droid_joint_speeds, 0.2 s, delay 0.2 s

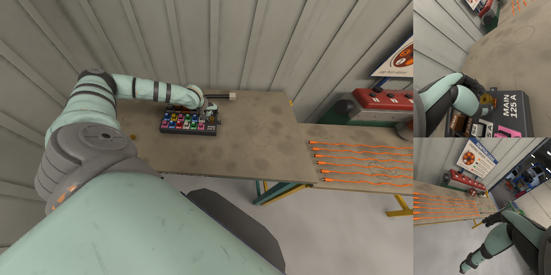R joints 37 136 -33 118 -90 60 -152, 356 -472 398, 0 0 -100, 91 -42 0, 81, tips 13 -10 103, 18 89 104, 3 90 105. L joints 44 75 -65 109 60 -46 57, 464 302 71, -1 1 -100, -96 28 1, 18, tips 14 -24 104, 18 -56 105, 3 -54 105. Torso joints 359. Base. Camera 65 42 599, 45 33 -83, 57 -82 -2

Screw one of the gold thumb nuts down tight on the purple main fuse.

[-0.01, 0.00, 0.02, 0.00, -0.01, 0.01, 0.01, 0.00, 0.000, 0.000, 0.000, 0.000, 0.000, 0.000, 0.000, 0.000, 0.000, -0.07, -0.18, 0.26, -0.62, 2.53, -0.51, -3.36, 0.96, 0.000, 0.000, 0.000, 0.000, 0.000, 0.000, 0.000, 0.000, 0.000, 0.000, 0.000, 0.000, 0.00]
